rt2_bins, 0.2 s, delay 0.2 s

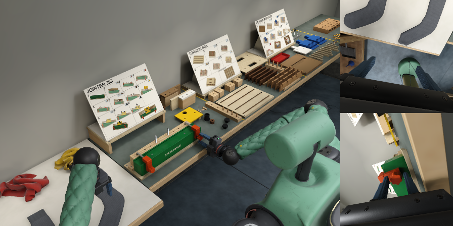R 742 -300 50, 100 -1 3, 3 18 -98, 40. L 599 450 273, 0 0 -100, 0 -100 0, 110. Base. Camera -220 821 1264, 60 -56 -58, -69 -72 -3

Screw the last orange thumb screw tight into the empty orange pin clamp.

0 128 128 128 128 130 129 228 128 128 128 128 128 128 0 128 128 128
